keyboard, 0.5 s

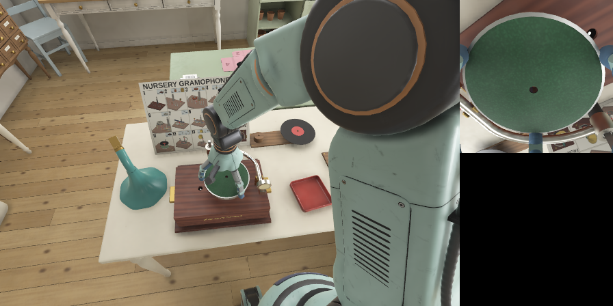R -12 584 338, 0 100 0, -57 0 82, 136, tips 0 -79 147, 65 36 147, -64 36 148. Base. Head -8 54. Camera 759, 0 81 59, 100 0 0

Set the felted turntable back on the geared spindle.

> d4 f6 w2 q1 x15
